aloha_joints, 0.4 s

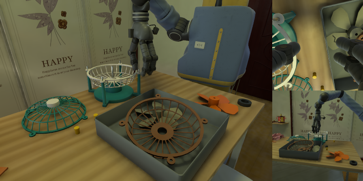R joints 138 26 -127 106 -64 35 99, 738 -124 173, 3 2 -100, 41 91 3, 61, tips 0 -43 177, 15 41 178, -15 41 178. Torso joints 459. Base. Camera 1295 236 384, -75 -51 -43, -56 83 -1
[2.401, 0.448, -2.215, 1.851, -1.118, 0.616, 1.733, 0.40, 0.000, -0.043, 0.177, 0.015, 0.041, 0.178, -0.015, 0.041, 0.178, 0.459, 0.000, 0.000, 0.000]

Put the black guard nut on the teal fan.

[2.396, 0.359, -2.156, 1.955, -1.020, 0.612, 1.432, 0.40, 0.000, -0.043, 0.177, 0.015, 0.041, 0.178, -0.015, 0.041, 0.178, 0.459, 0.000, 0.000, 0.000]
